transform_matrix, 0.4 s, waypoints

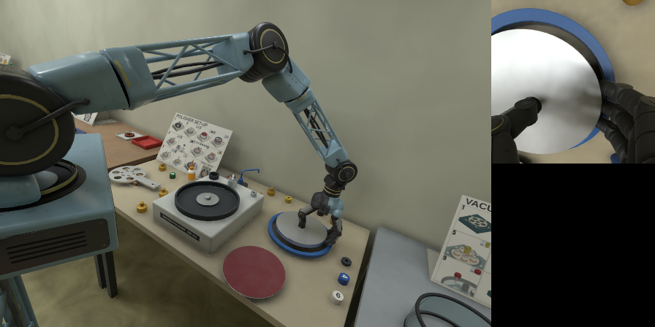R 849 -3 45, -3 3 -100, 62 -78 -4, 81, tips 0 -56 176, 30 44 178, 0 48 177, -30 44 178. Base. Camera 162 -456 630, 52 75 -41, 85 -51 13
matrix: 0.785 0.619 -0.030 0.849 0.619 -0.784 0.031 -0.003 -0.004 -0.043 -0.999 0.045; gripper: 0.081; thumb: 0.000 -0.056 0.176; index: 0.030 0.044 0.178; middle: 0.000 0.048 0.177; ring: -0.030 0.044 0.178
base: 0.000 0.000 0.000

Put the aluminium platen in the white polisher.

matrix: 0.787 0.567 0.242 0.837 0.617 -0.723 -0.310 0.015 -0.001 0.393 -0.919 0.103; gripper: 0.066; thumb: 0.000 -0.031 0.173; index: 0.030 0.036 0.177; middle: 0.000 0.031 0.176; ring: -0.030 0.027 0.175
